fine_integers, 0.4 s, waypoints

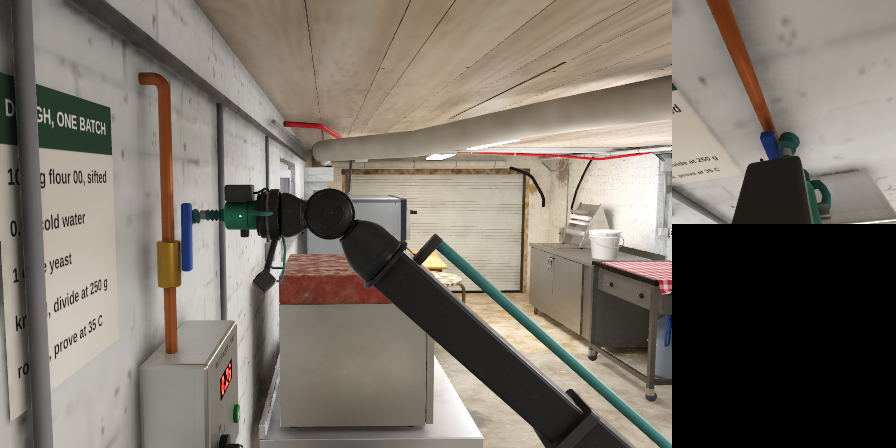R 120 1000 1663, 0 100 0, 100 0 0, 40. Camera -609 808 1713, 100 -1 -9, -1 -100 0
11951,100047,166269,-12090,-12128,-12099,4000

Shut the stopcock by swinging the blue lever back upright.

10978,100057,166263,-12044,-12155,-12041,4000
